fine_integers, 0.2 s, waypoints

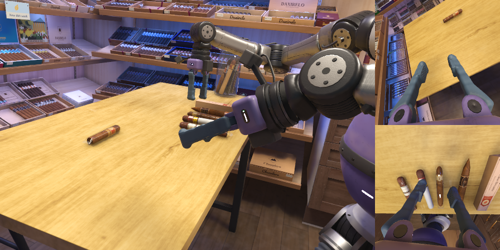R 341 -581 87, 2 8 -100, -91 -42 -6, 49. L 578 -88 144, 48 -69 -54, -85 -51 -10, 46. Camera 787 301 307, -41 -86 -32, -91 40 9
34131,-58144,8656,-25770,16460,402,4870,57836,-8835,14423,21017,-12656,12281,4606

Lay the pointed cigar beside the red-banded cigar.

30174,-59350,8612,-27340,14724,242,4929,57823,-8830,14439,21026,-12656,12286,4606
